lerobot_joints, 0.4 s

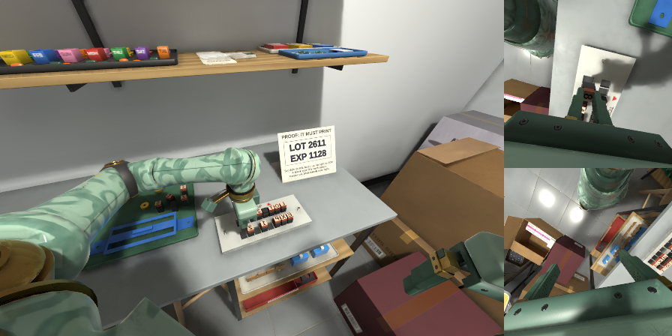R joints 109 55 -80 138 -114 121 -137, 328 -199 1057, -1 0 -100, 0 100 0, 110. L joints 67 45 -66 124 117 -128 73, 399 183 904, 0 0 -100, 70 71 0, 17. Torso joints 299. Base. Head 26 40. Camera 158 37 1344, 69 33 -64, 43 -90 0
{"right_j1.pos": 108.8, "right_j2.pos": 54.6, "right_j3.pos": -80.1, "right_j4.pos": 137.6, "right_j5.pos": -113.8, "right_j6.pos": 121.1, "right_j7.pos": -136.8, "right_grip.pos": 100, "left_j1.pos": 66.8, "left_j2.pos": 45.1, "left_j3.pos": -66.1, "left_j4.pos": 123.7, "left_j5.pos": 117.1, "left_j6.pos": -127.8, "left_j7.pos": 72.7, "left_grip.pos": 15, "t1.pos": 299.0, "forward.pos": 0.0, "left.pos": 0.0, "turn_left.pos": 0.0, "pan.pos": 25.7, "tilt.pos": 40.1}

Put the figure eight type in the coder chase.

{"right_j1.pos": 108.8, "right_j2.pos": 54.6, "right_j3.pos": -80.0, "right_j4.pos": 137.6, "right_j5.pos": -113.8, "right_j6.pos": 121.1, "right_j7.pos": -136.9, "right_grip.pos": 100, "left_j1.pos": 62.5, "left_j2.pos": 44.5, "left_j3.pos": -64.5, "left_j4.pos": 122.9, "left_j5.pos": 113.3, "left_j6.pos": -127.6, "left_j7.pos": 71.0, "left_grip.pos": 0, "t1.pos": 298.5, "forward.pos": 0.0, "left.pos": 0.0, "turn_left.pos": 0.0, "pan.pos": 25.6, "tilt.pos": 40.1}
